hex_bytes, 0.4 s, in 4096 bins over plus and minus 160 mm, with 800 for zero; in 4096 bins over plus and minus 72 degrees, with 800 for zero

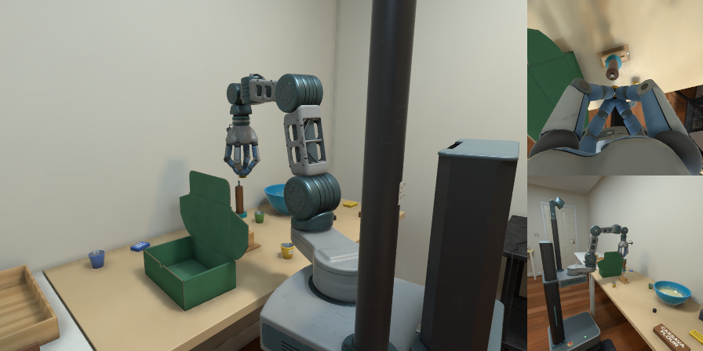R -73 200 1070, 2 100 1, 97 -1 -25, 8, tips 0 -15 154, 14 0 155, 0 12 155, -13 0 154. Base. Camera 504, 0 20 98, 100 0 0

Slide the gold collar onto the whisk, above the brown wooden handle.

87274D844800800804FFF800800800800800800800800800800800800800800800
